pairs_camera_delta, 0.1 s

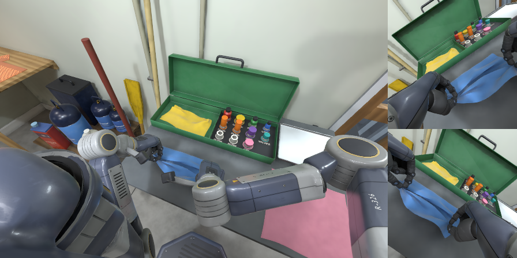R 23 176 543, -15 60 79, 30 -73 61, 0, tips 16 45 123, 16 60 124, 7 45 63, -11 43 56, -22 42 51. L -138 108 597, 14 69 71, -46 68 -57, 0, tips 14 -42 122, 21 -52 123, 7 -45 63, -10 -43 56, -22 -42 51. Base. Head 22 50. Camera 589, 0 -64 -77

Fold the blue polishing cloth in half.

R: position x=+8 y=-26 z=-10 thumb thumb_x=+0 thumb_y=+6 thumb_z=-2 index index_x=+1 index_y=-5 index_z=-2 middle middle_x=+0 middle_y=+0 middle_z=+0 ring ring_x=+0 ring_y=+0 ring_z=+0 little little_x=+0 little_y=+0 little_z=+0 | L: position x=+5 y=-23 z=-13 rotation rx=+0.0 ry=+0.2 rz=-0.1 thumb thumb_x=+4 thumb_y=-19 thumb_z=-8 index index_x=-1 index_y=+17 index_z=-9 middle middle_x=+0 middle_y=+0 middle_z=+0 ring ring_x=-1 ring_y=+0 ring_z=-1 little little_x=+0 little_y=+0 little_z=+0 | base forward=+0 left=+0 turn_left=+0.0
